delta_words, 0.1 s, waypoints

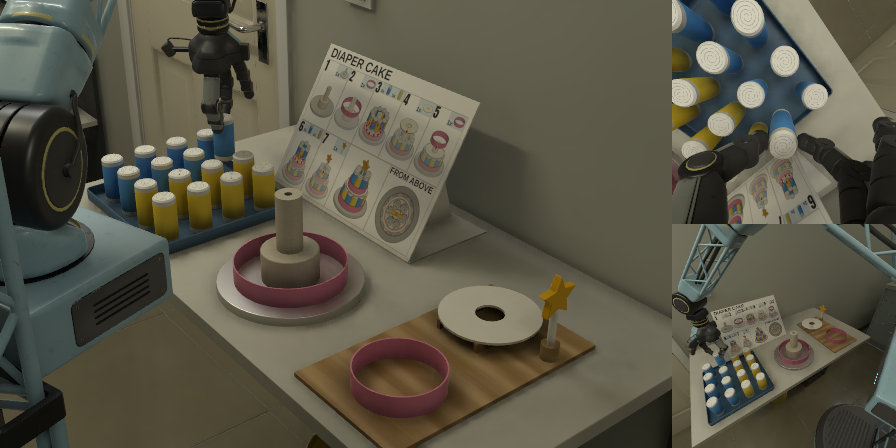R -227 687 1738, 1 100 6, 15 -6 99, 31, tips 0 -30 175, 30 111 168, 0 25 177, -30 111 168. Base. Camera 839, 0 47 88, 100 0 0

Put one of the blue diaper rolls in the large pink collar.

R right 10 up 41 near 10 tipnear 1 close 14t500512497i500493504m500484495r500493504 B501500500
